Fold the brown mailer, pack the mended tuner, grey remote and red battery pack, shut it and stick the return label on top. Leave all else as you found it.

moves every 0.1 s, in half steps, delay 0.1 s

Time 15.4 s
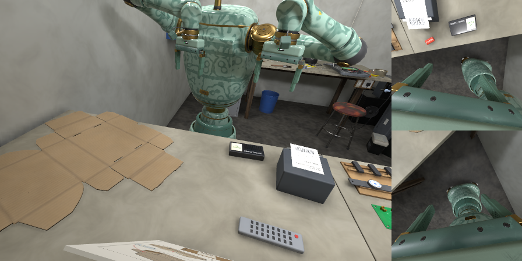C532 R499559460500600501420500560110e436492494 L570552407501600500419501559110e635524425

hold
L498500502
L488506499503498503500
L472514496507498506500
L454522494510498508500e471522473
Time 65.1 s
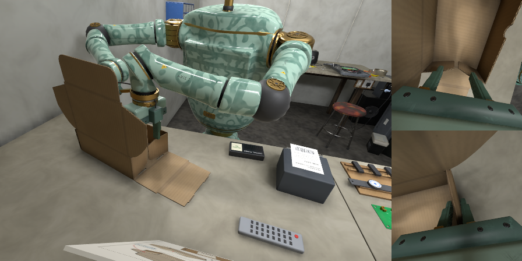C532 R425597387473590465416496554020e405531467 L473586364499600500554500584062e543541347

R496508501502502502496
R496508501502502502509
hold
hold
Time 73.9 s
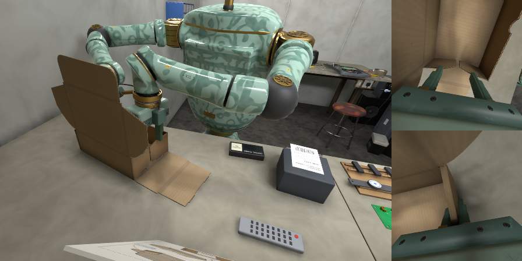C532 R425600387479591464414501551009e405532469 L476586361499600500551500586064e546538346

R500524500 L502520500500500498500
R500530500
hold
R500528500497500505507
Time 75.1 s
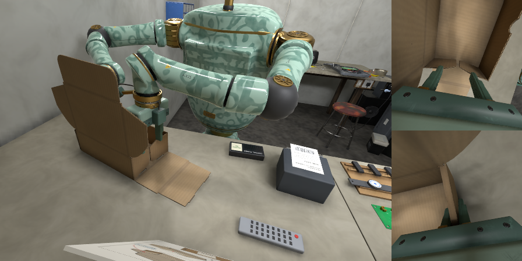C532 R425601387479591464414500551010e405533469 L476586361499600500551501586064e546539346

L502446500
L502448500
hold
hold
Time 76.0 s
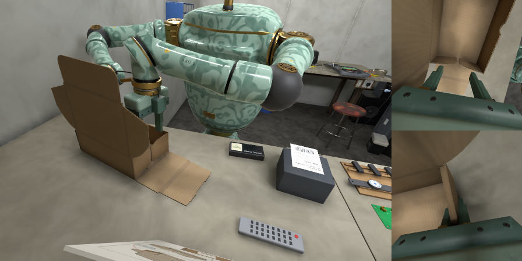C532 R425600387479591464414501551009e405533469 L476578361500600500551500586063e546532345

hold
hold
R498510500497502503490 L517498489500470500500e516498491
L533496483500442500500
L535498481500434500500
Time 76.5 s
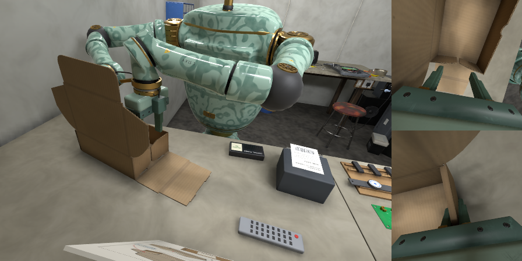C532 R425600387480591464414501551009e405533469 L477578360500600500543500590063e547532344

L529500482500434500460
L526498485500432500460
L523498487502432498460
L523500487502434498478
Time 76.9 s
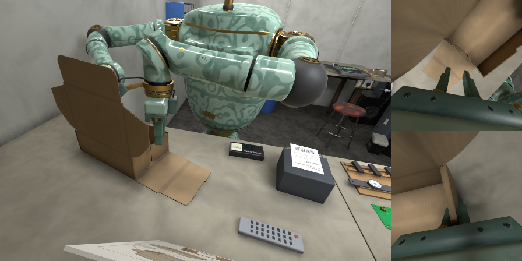C532 R425600387480591464414501551009e405533469 L484578357499600499492501600022e554527341

L523502487500434500500e525486491
L526502485500434500500e526488492
L531504482502434498500
L540512476502434500500
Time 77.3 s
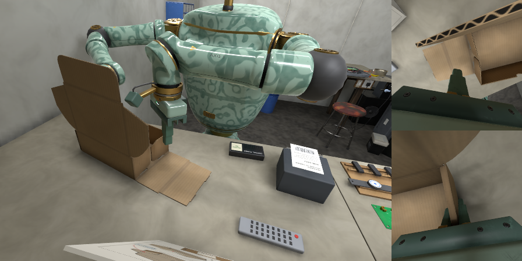C532 R425600387480591464414501551009e405533469 L489578354500600499444500583000e560523339

L552522469500438500500
L566536460500460500500
L576546453500482500500
L580552452
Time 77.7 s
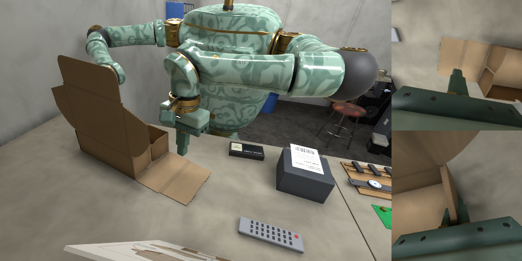C532 R425600387480591464414501551009e405533469 L501583347500600499414500552000e572522336

L574550455
L545530473
L514510491
hold
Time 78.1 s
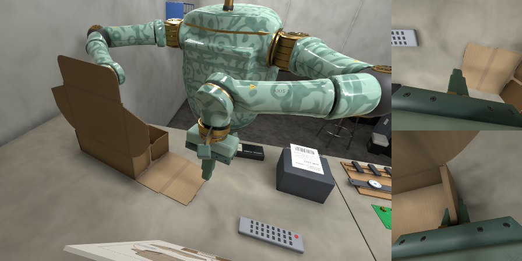C532 R425600387480591464414501551009e405533470 L516593339499600500413500550000e588528336

hold
hold
hold
L498498500
hold
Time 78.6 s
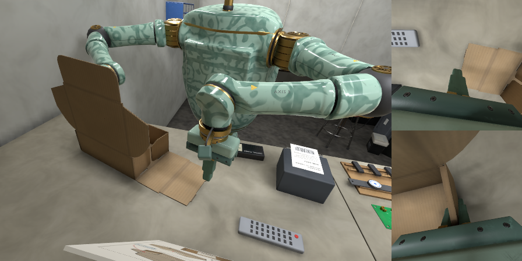C532 R425600387480591464414501551009e405533469 L516593339500600500413500550000e588529336

hold
hold
L492538492
L485570486
L488556491
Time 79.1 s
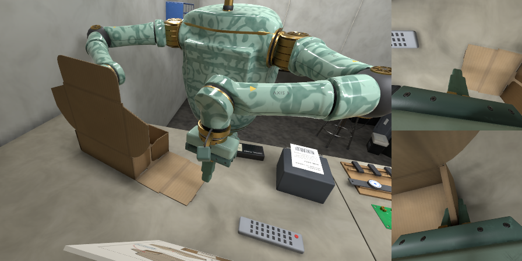C532 R425600387480591464414501551009e405533469 L515596338500600499413500550000e586530336

L494528499
L498518500
L498518500
L495510503
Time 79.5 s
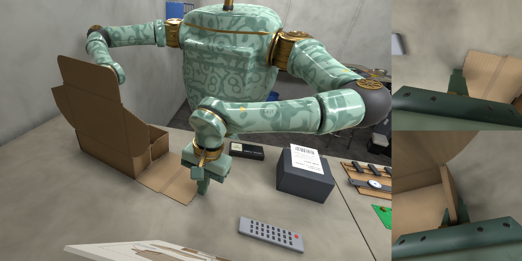C532 R425600387480591464414501551009e405533469 L514605337500600500413500550000e584535337

L490508506
L486506509
L484502509502500502500
L486490507506500510500
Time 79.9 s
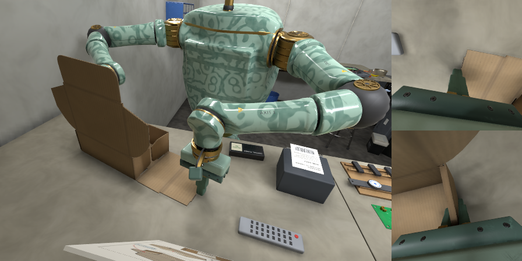C532 R425600387480591464414501550009e405533469 L513605337501600499413501550000e583535337

R498510500 L484474509510500519500
L483462513514500522500
L480460514515500524500
L473460519516500528500
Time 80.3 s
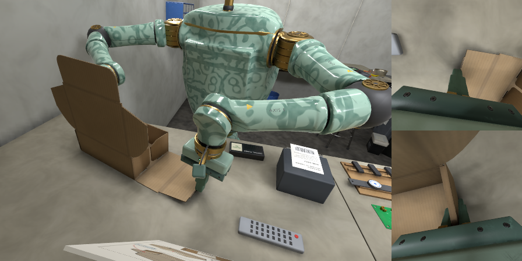C532 R425600387479591464414501551009e405533470 L512600338492600504414491550000e587535337

L466460523518500531500
L459466528520502531500
L452478532520502529500
L448496531517500526500
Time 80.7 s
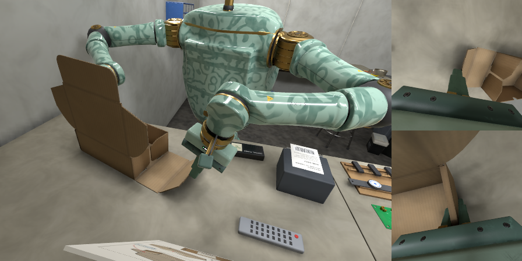C532 R425600387480591464414501551009e405533470 L506591341472595516418468547000e593535338

L450510530515500524500
L469534520509500514500
L486552507
L495544503
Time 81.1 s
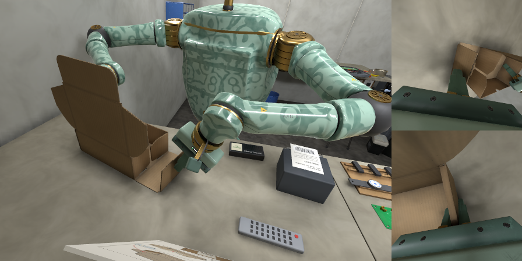C532 R425600387479591464414501551009e405533470 L496594347457587524425451544000e591542338

L497526503
L493494505493500494500
L486468509487500487500
L476454515483500484500
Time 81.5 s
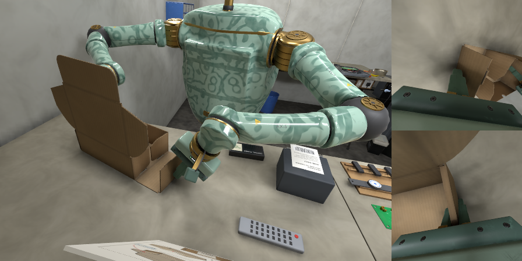C532 R425600387480591464414501551009e405533470 L496599347459588523424453544000e590544339

L473454519483498484500
L469458522483498484500
L467464521483500484500
L478480514490500490500
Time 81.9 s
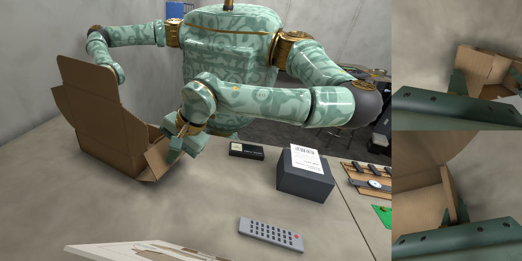C532 R425600387480591464414501551009e405533470 L490589350470595511419468548000e578535337

hold
L500500500
hold
L498498502500500500522
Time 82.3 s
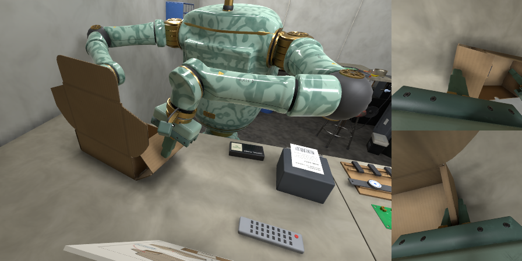C532 R425600387480591464414501551009e405533470 L487586352474596507417474550000e573531337

L490494506498500502500
L483490511496500501540
L477492513496500501521
L474498515495500503516
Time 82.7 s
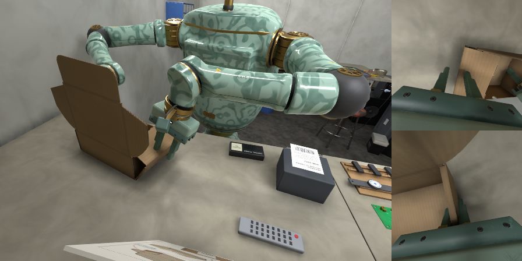C532 R425600387480591464414501551009e405533470 L485585353473596505417474550040e571530337

L472506516495500503500
L469512518495500503500
L472514516496500501500
L477512513496502501500
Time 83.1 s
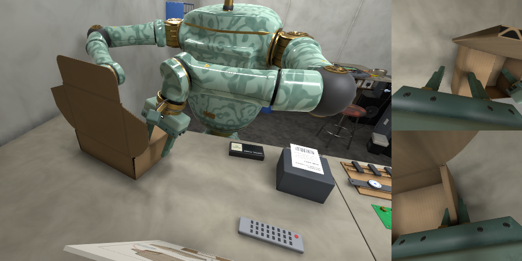C532 R425600387480591464414501551009e405533470 L479585356470595502418473551056e565531338

L479510512496502501500
L479508512494500501484
L481506510492498498500
L484504507491498494500
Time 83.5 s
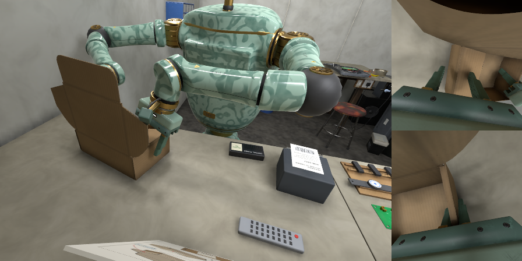C532 R425600387480591464414501551009e405533470 L474587359469595499419474552051e560531339

L487508503488498489500
L491512502485496486500
L494518499481494485500
L494526499480494487500
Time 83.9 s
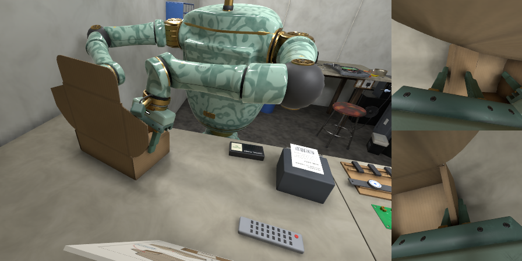C532 R425600387480591464414501551009e405533470 L471588360476597489416485552041e552528342

L495534497481496492500
L497536497482496496494
L499536496484496500500
L503532495485498503490
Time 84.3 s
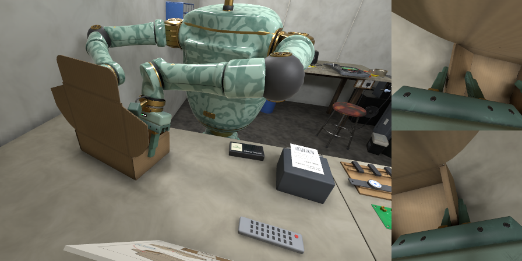C532 R425600387480591464414501551009e405533470 L471593360485595474413500550041e544527345

L510526492485498503486
L513518489485498501490
L513514489487498501484
L510512490490496500500
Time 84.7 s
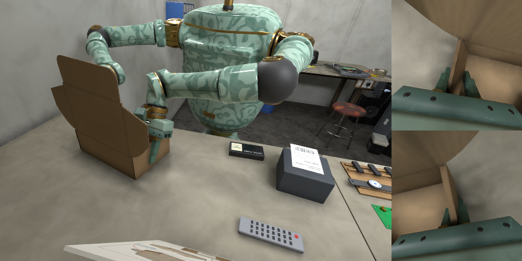C532 R425600387480591464414501551009e405533470 L472598358484592463413504549031e543529346

L508508492494498499500
hold
hold
hold
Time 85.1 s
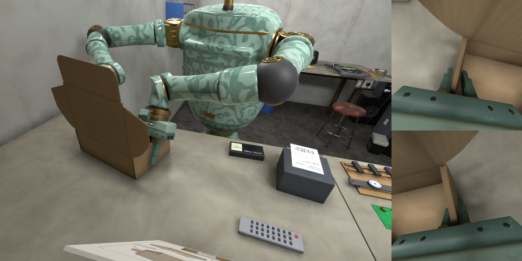C532 R425600387480591464414501551009e405533469 L474599358483590460412505548021e543529346

L501504496498498500497
hold
L501504496498498498500
hold
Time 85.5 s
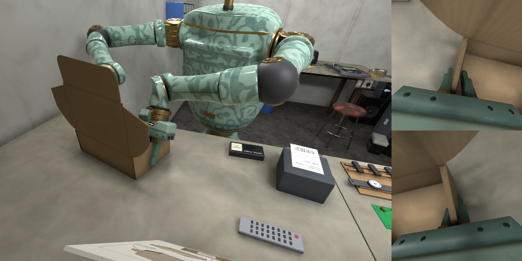C532 R425600387480591464414501551009e405533469 L474599358483590459412505548021e543529346

hold
hold
hold
R496510499497502503521 L501504496498498498493
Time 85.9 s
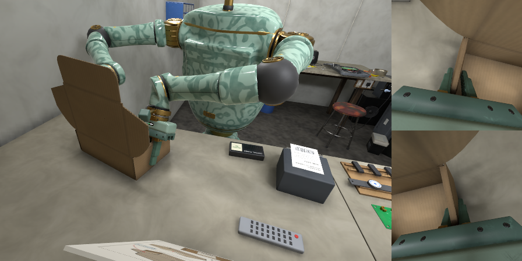C532 R425600387480591464414501551009e405533469 L474599358483590459412505547020e543529346

hold
L501506496498500500493
L503506497
L503512497
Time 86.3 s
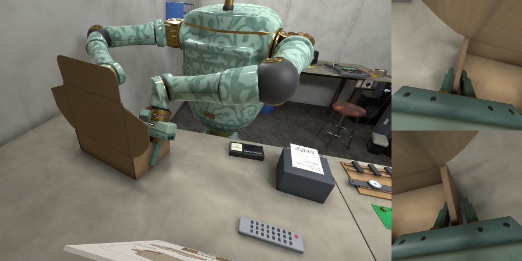C532 R425600387480591464414501551030e405533470 L474600357483590459412505548017e544530346

L501518496499498496494
L501524496
L500528498
L501528496
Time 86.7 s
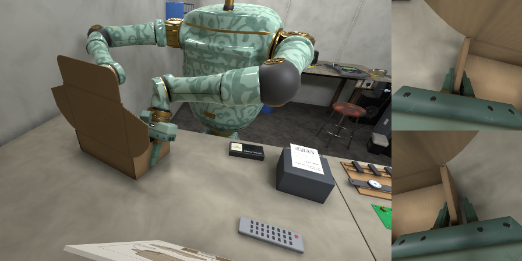C532 R425600387479591464414501551030e405533470 L474600357482590460412504548015e544530345

L501526496497498497494
L499524496497498497504
L499524496494498499504
L499524496494498499500
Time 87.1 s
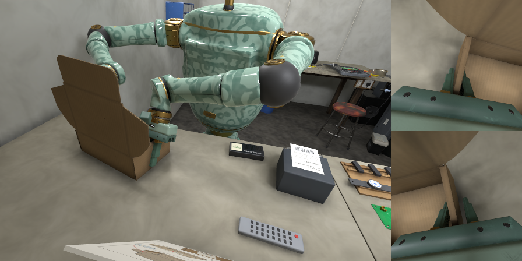C532 R425600387480591464414501551030e405533469 L475601357483590461412505548014e544530345

hold
hold
L498526498494498499507
L498528498
